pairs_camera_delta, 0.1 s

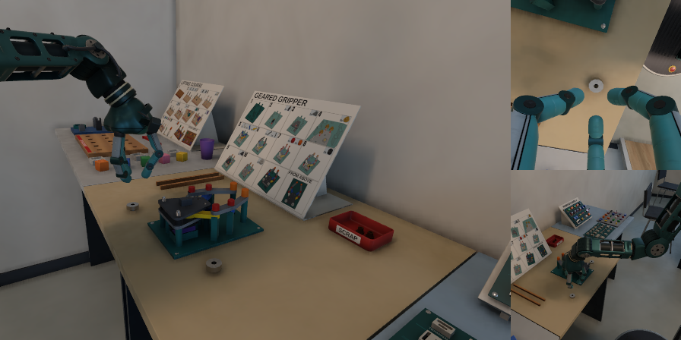R -270 5 654, -7 95 31, -93 5 -36, 32, tips 0 -24 153, 21 12 152, -21 12 152. Base. Camera 318, 7 -95 -31

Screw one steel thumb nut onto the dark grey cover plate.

position x=-11 y=+32 z=+16 rotation rx=+0.2 ry=-0.2 rz=-0.1 thumb thumb_x=+0 thumb_y=+0 thumb_z=+0 index index_x=+0 index_y=+0 index_z=+0 middle middle_x=+0 middle_y=+0 middle_z=+1 | base forward=+0 left=+0 turn_left=+0.0
